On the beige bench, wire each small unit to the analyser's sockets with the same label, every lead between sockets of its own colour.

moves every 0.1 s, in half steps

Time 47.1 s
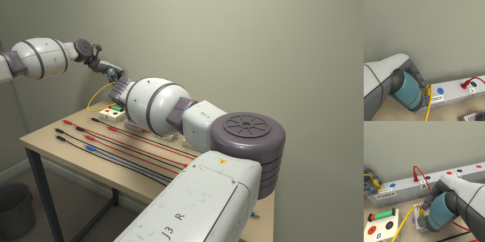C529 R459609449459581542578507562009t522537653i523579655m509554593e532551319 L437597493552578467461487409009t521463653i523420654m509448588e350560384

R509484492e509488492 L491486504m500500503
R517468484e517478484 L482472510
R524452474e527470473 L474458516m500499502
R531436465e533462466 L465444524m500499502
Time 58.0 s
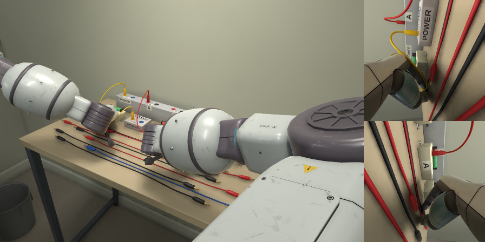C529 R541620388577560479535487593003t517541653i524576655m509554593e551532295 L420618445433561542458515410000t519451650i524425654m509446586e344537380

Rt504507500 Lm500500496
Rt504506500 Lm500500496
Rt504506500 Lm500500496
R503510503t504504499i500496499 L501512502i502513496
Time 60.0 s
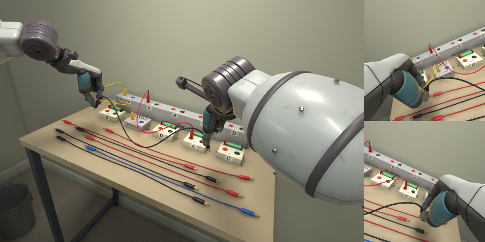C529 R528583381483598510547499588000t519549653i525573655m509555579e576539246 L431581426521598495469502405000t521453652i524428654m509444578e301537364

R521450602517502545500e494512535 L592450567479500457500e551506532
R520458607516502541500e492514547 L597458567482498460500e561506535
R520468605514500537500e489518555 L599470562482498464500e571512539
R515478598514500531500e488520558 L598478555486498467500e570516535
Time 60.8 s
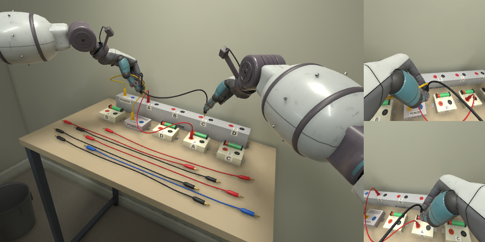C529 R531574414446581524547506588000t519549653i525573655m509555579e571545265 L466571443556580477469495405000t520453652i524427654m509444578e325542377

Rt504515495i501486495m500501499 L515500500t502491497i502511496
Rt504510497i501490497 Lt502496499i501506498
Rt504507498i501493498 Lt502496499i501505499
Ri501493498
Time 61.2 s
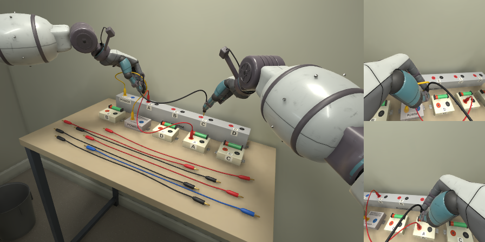C529 R530573415445580525547505588000t520548653i524574655m509556578e571545265 L467571443557579477469495405000t521454652i524427654m509444578e326542377

hold
Rt502508498
hold
hold
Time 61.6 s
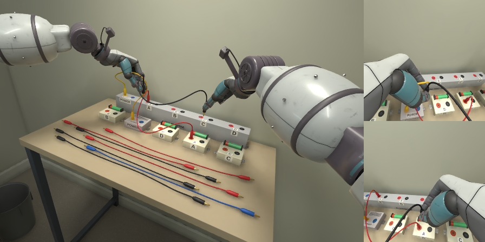C529 R530574415445580525547505588000t520547653i524574655m509556578e571545265 L467571443557579477469495405000t521454652i524427655m509444578e326542377

hold
hold
hold
hold
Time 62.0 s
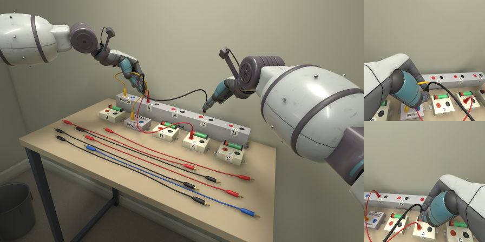C529 R530574415445580525547505588000t520547653i524574655m509556578e571545265 L467571443557579477469495405000t521454652i524427655m509444578e326542377

hold
hold
hold
hold
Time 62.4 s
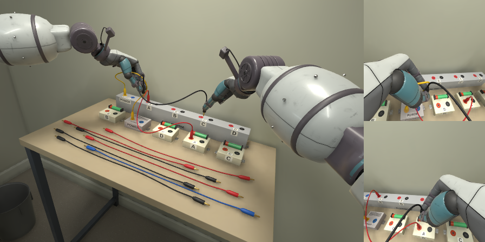C529 R530574415445580525547505588000t520547653i524574655m509556578e571545265 L467571443557579477469495405000t521454652i524427655m509444578e326542377

R500498500500502500500 L506498515500498500500
R503498501500504500500 L513498529500494500500
R504500500502508499500 L522500550500484500500
R504506500502512499500 L526502565500474500500e550480511
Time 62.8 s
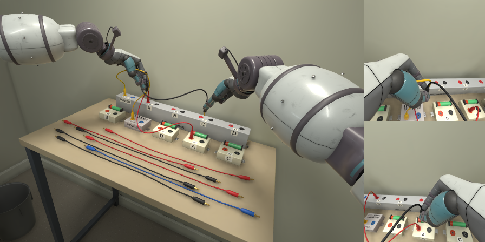C529 R531574415446580528551505586000t520547653i524574655m509556578e571545265 L470571451559578481477494403000t521454652i524427655m509444578e330542378

R504512498501514497500 L528506569501468502500t501494499i500507498
R504520498501516497500 L525510563503464501500t501492498i501508497
R504528498503518497500 L521520554503462501500t502490497i502510497
R502538499503518497500 L518526547501462502500t502489496i502512496
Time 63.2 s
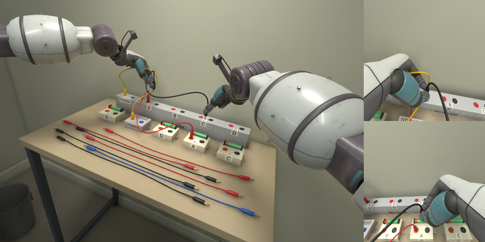C529 R532577415451580534560503580000t520547653i524574655m509556578e572545263 L475573463561579494498494400000t521454653i524428654m509444578e342539380

R502550499503518497500 L514534537501462502500t502487496i502513496e545486504
R502558499502516499500 L514538531503464501500t502486495i502515495
R499564498502514499500e504514500 L511542521503468501500
R500568500501512497500 L508546514503476501500
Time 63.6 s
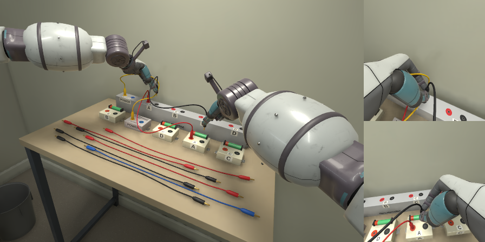C529 R533591415457580541570500572000t520547653i524574655m509556578e573548263 L478582471560579511525494403000t520453652i524428654m509444578e351538382

R498560501 L504544509503486501500
R500550500 L501540506500494500500t502491498i501509497
R500534500t501508498 L501530502t502495499i501505498
R500522500 L500518500e503502501
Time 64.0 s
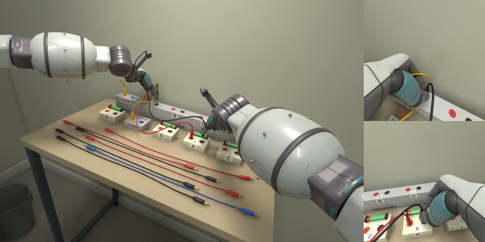C529 R533600415458580542571500571000t520547653i524574655m509556578e573552263 L478589472560579514529495404000t520454653i524428654m509444578e353541383

L499508498i501506498
hold
R500500500
hold
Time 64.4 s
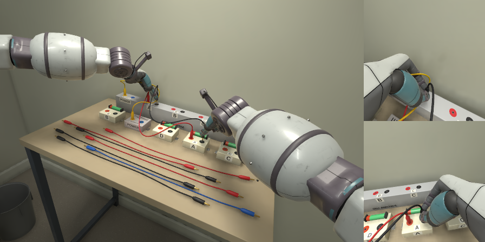C529 R532601415458580542571500571000t519547653i524574655m509556578e573553263 L478590472560579514529495404000t521454653i524428654m509444578e353541382

hold
hold
hold
hold
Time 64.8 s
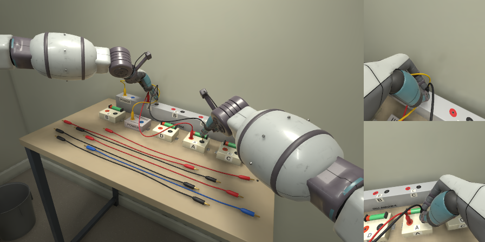C529 R533601415458580542571500571000t519547653i524574655m509556578e573553263 L478590472560579514529495404000t521454653i524428654m509444578e353541382

R501502502 L500504500
R499506503 L498506501498500501500
R499510503 L498510501
R498512501 L500512500
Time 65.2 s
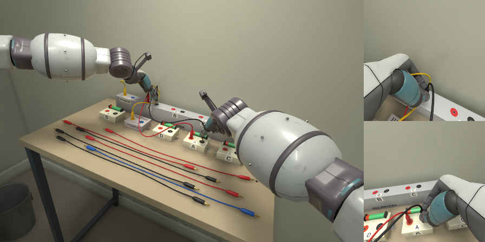C529 R532602416458580542571500571000t519547653i524574655m509556578e573553264 L478591472559580513529494404000t521454653i524428654m509444578e353541383

R500514500 L502514499
R500514500 L500512500
L500510500
Rt501509497i501492498 Lt501493498i501507498
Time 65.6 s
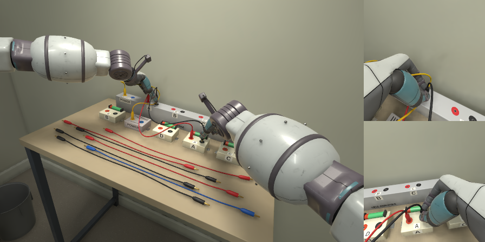C529 R532604415458580542571500571000t520547653i524574655m509556578e573554264 L478593472559579513529494404000t521454653i524428654m509444578e353542383

Rt502511496i502490497 Lt501492498i501509498
Rt501509497i501492497 Lt502490497i502510497
R500506500t502511497i502489497e500496500 L502504499500498500500t502487496i502513496
R500510500t502512496i502488496e500496500 L503506497500482500500t502486495i502514495e515490500
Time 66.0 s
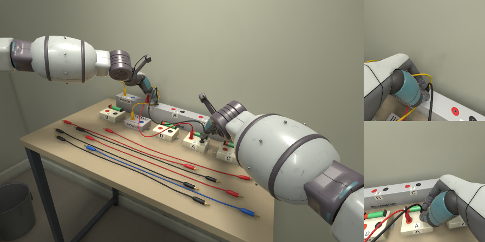C529 R532604415458580542571500571000t519548653i524573655m509556578e573554264 L478593472559579514529494405000t521453653i525428655m509444578e353542383

R500516500t502514495i502486495 L506506493500466500500t502485495i502515495
R501522502t502516495i502485495 L508506492501456502500
R502530504t502516494i502484494 L508508492499454503500
R502534504 L508508492499454503500e565488498
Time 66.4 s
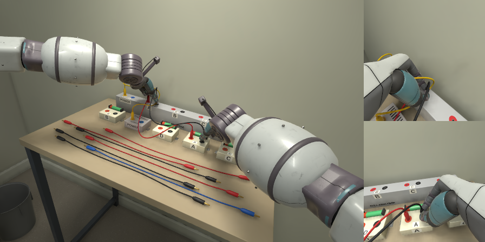C529 R532607415458580543571499571000t520548653i524573654m509556578e573555264 L478593471552579531558494418000t521452652i524428655m509444578e361540383

R499538503 L508510494498458501500e569488498
R501532502t503516495i503485495 L507514497501472502500
R499528503 L504522498
R499516503 L501528502
